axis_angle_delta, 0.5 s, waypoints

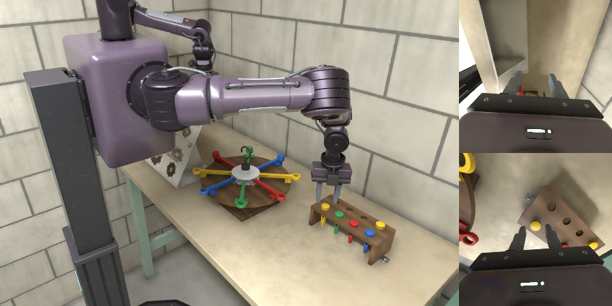R 547 -269 116, 0 0 -100, 75 -66 0, 40. L 473 339 271, 0 0 -100, 100 0 0, 56. Base. Camera -182 -817 743, 49 73 -47, 83 -56 -1

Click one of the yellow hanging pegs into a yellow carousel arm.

right position: 0.0 0.0 -2.3
left position: 0.0 0.0 0.0; rotation: -0.18 -0.98 -0.06 0.1
